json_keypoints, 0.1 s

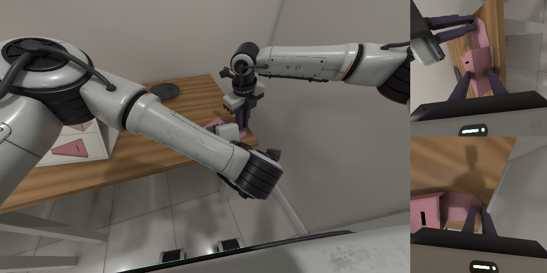R 520 -219 19, 7 -20 -98, 34 -91 21, 16. L 445 -80 52, 82 11 -57, -56 -8 -82, 51. Base. Head -9 49. Camera 146 -11 403, 65 -10 -75, -15 -99 0
{"right": {"points": [511.7, -194.4, 135.9, 514.2, -202.1, 14.8, 526.6, -235.2, 22.6]}, "left": {"points": [347.0, -92.3, 119.9, 424.9, -82.3, 22.5, 464.8, -76.9, 80.7]}, "base": [0.0, 0.0, 0.000], "head": [-0.149, 0.849]}

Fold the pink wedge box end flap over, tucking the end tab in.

{"right": {"points": [509.3, -185.7, 134.7, 512.6, -196.3, 13.8, 525.0, -229.2, 22.4]}, "left": {"points": [346.4, -92.5, 114.6, 421.6, -83.1, 15.4, 462.3, -78.0, 70.5]}, "base": [0.1, 0.0, 0.000], "head": [-0.147, 0.848]}
